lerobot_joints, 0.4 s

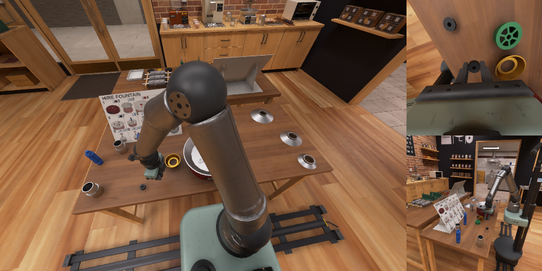R joints -32 27 19 124 -16 32 -14, 316 306 66, 0 0 -100, 97 -23 0, 27. Torso joints 443. Base. Camera 8 138 710, 63 -10 -77, -16 -99 0
{"j1.pos": -31.7, "j2.pos": 26.6, "j3.pos": 19.0, "j4.pos": 124.2, "j5.pos": -16.5, "j6.pos": 31.5, "j7.pos": -13.9, "grip.pos": 24, "t1.pos": 443.3, "forward.pos": 0.0, "left.pos": 0.0, "turn_left.pos": 0.0}

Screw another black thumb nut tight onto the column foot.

{"j1.pos": -11.6, "j2.pos": 16.0, "j3.pos": 31.2, "j4.pos": 129.0, "j5.pos": -13.4, "j6.pos": 37.7, "j7.pos": -60.3, "grip.pos": 0, "t1.pos": 442.9, "forward.pos": 0.0, "left.pos": 0.0, "turn_left.pos": 0.0}
